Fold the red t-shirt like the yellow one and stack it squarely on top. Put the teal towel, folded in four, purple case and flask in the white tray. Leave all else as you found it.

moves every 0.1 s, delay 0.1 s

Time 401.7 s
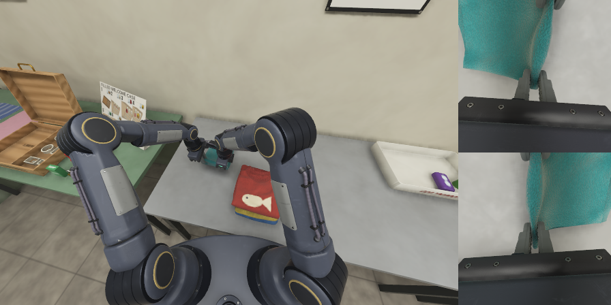C550 R492660364491598517523486596010e527551303 L467661373517598510477513404013e422560311 E500550

R502481504497500501500 L500480505498500501500
R502484504497500500500 L501483505498499501500
R502489502 L501488503
R502493501499500500500 L500492502499500501500
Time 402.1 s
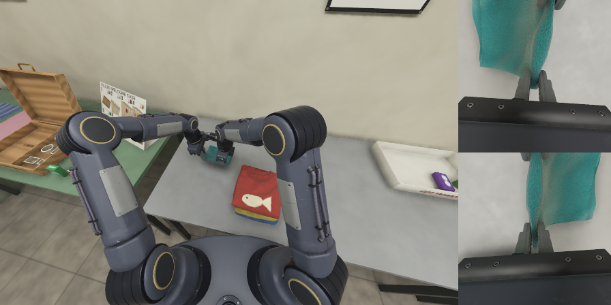C550 R492654366490599513523489597010e530550303 L468654374516599507477510403012e423559311 E500550

hold
R501498499
hold
hold
R502497501 L500496500
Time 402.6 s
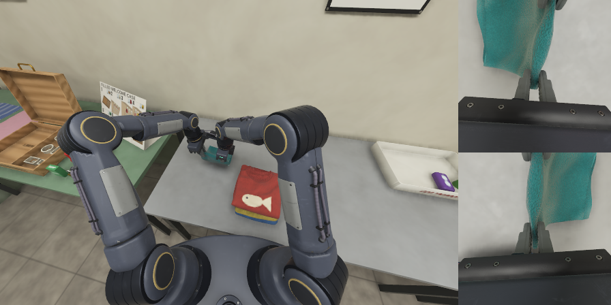C550 R492653366490599513523490597010e531550303 L468653375515599506477510403012e424559311 E500550

R502494503 L500493502
R503489506499500500500 L501488506
R503483508 L502483509
R504478510499501501500 L503478510499500500500
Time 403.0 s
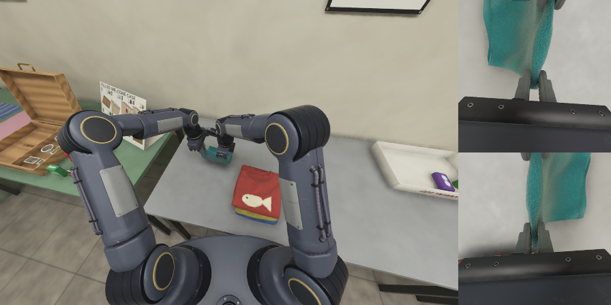C550 R493649369490599512523490597010e532550303 L468649377515599506477509403012e424559311 E500550

R504475510499501501500 L503474511
R504475510498500501500 L503473510499500501500
R503474510 L502473509
R503474508 L502473508499500500500
